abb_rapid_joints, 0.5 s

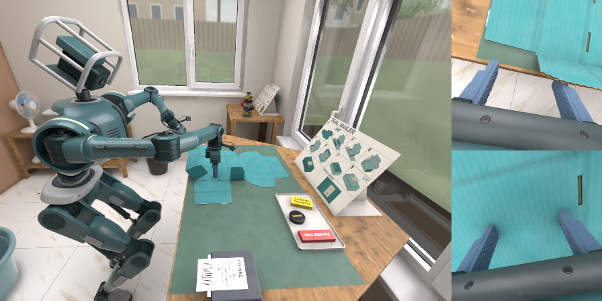R joints 92 8 -99 66 -85 82 -120, 535 -15 795, 0 0 -100, -4 -100 0, 79. L joints 102 71 -115 139 -131 66 -105, 411 248 817, 56 -2 -83, -5 -100 0, 70. Torso joints 260. Base. Camera 460 -865 1329, 13 89 -44, 99 -13 3
T_ROB_R: MoveAbsJ [91.5,8.4,-99.3,66.4,-85.0,82.4,-120.3], vmax, fine, tool0;
T_ROB_R: g_MoveTo 79.1;
T_ROB_L: MoveAbsJ [102.5,71.3,-115.3,139.0,-131.4,66.4,-104.6], vmax, fine, tool0;
T_ROB_L: g_MoveTo 70.3;
Set_torso [260.0];
Set_base [0.0,0.0,0.0];

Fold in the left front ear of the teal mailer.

T_ROB_R: MoveAbsJ [90.1,7.6,-100.2,65.2,-85.6,81.6,-120.8], vmax, fine, tool0;
T_ROB_R: g_MoveTo 79.9;
T_ROB_L: MoveAbsJ [106.5,60.8,-112.3,129.1,-122.1,66.4,-105.9], vmax, fine, tool0;
Set_torso [260.9];
Set_base [-0.2,0.0,0.0];
